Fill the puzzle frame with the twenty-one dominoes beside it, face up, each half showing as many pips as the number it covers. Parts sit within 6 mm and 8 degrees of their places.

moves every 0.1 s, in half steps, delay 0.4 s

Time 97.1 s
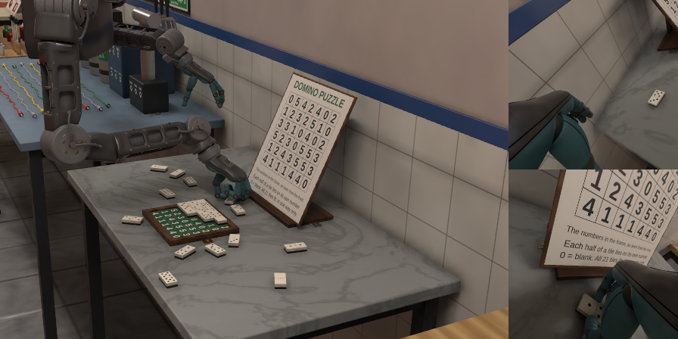C519 R489684710500600500596500471011t517528606i518564608m506544572r490540563e388630666 L459647828500600499400500505096t515512623i521394624m504394625r487393622e351588865

R473464485500456502500m500500497r500501497e492476420
R464478478500440502500e493460394
R459490475500428500500m500500497r500501498e499444380
R455498474502422502500
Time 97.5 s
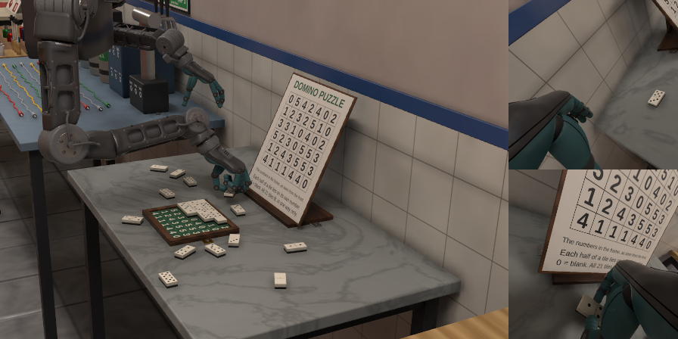C519 R487677710500600500598500478010t517528607i518564608m506544568r490541560e388630663 L459647828500600499400500506096t515512623i521394624m504394625r487393622e351588865

R452500472502422502500
R454500472502422502500m500501499r500501499
R455500474502422502500
R456500471502422502500
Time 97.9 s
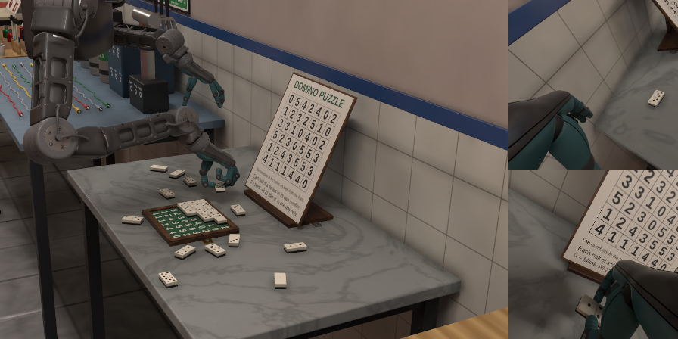C519 R479673705500600499597500526010t517528607i518564608m506544564r490542557e386622642 L459647828500600499400500506096t515512623i521394624m504394625r487393622e351588865

R456500471503422504500
R456500471503422504500
R456500471502422502500
R455502474502422502500
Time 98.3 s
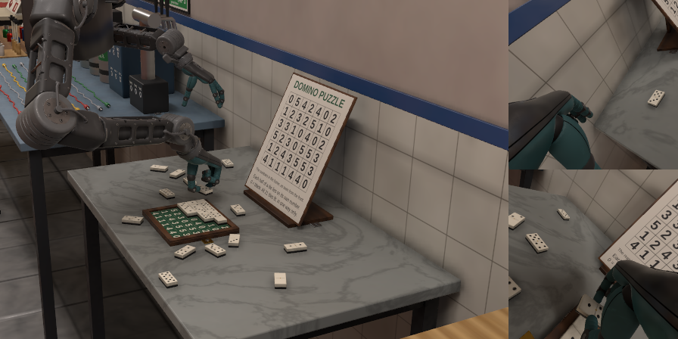C519 R469673700501600499566500575011t517528607i518564608m506545563r490543556e392604620 L459647828500600499400500506096t515512623i521394624m504394625r487393622e351588865

R457504475500424502500
R461506476500430502500
R466510480500438502500
R473514485500452502500
